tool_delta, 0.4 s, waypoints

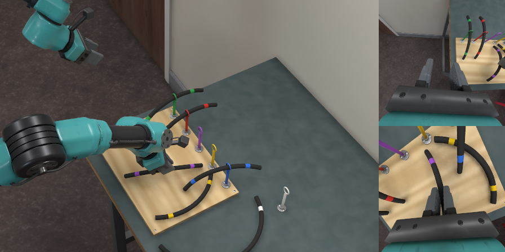R -20 1452 1048, 46 88 9, 18 0 -98, 11. L -237 1287 1327, 65 71 28, 39 0 -92, 38. Camera 2328, 2 77 64, 100 -3 0

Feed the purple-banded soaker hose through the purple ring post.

R506494477504506493489 L500500500
